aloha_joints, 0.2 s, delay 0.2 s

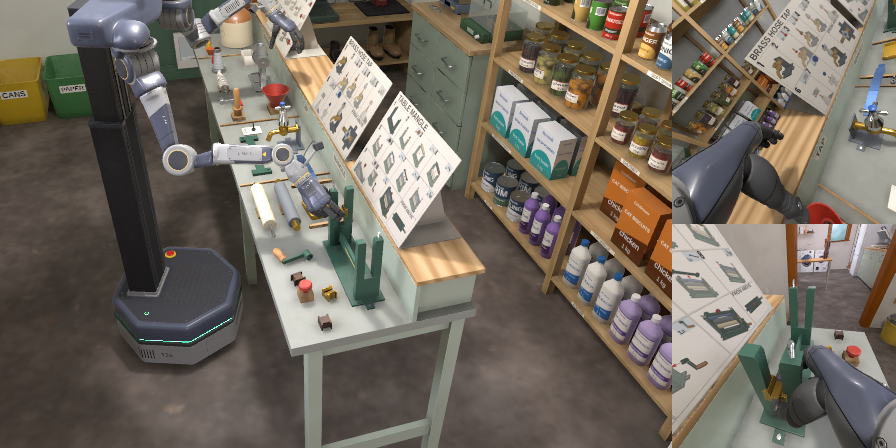R joints 40 39 -53 62 -7 -49 105, 679 -364 133, 61 21 -77, 31 -95 -1, 25, tips 14 27 124, 23 66 126, 7 67 125, -10 43 56, -22 42 51. L joints 87 59 -56 98 72 -89 -19, 431 437 319, 0 0 -100, -97 26 0, 96, tips 15 12 123, 21 -106 124, 4 -106 125, -13 -107 122, -28 -104 102. Torso joints 695. Base. Camera 721 -1876 1243, -3 79 -61, 100 5 2
[1.515, 1.036, -0.972, 1.709, 1.261, -1.545, -0.338, 1.00, 0.015, 0.012, 0.123, 0.021, -0.106, 0.124, 0.004, -0.106, 0.125, -0.013, -0.107, 0.122, -0.028, -0.104, 0.102, 0.703, 0.683, -0.926, 1.087, -0.121, -0.861, 1.838, 0.26, 0.014, 0.027, 0.124, 0.023, 0.066, 0.126, 0.007, 0.067, 0.125, -0.010, 0.043, 0.056, -0.022, 0.042, 0.051, 0.695, 0.000, 0.000, 0.000]

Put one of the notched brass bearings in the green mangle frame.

[1.515, 1.036, -0.972, 1.709, 1.261, -1.545, -0.338, 1.00, 0.015, 0.012, 0.123, 0.021, -0.106, 0.124, 0.004, -0.106, 0.125, -0.013, -0.107, 0.122, -0.028, -0.104, 0.102, 0.677, 0.663, -0.917, 1.006, -0.172, -0.784, 1.887, 0.10, 0.016, 0.037, 0.122, 0.023, 0.060, 0.124, 0.007, 0.063, 0.124, -0.010, 0.044, 0.056, -0.022, 0.042, 0.051, 0.695, 0.000, 0.000, 0.000]
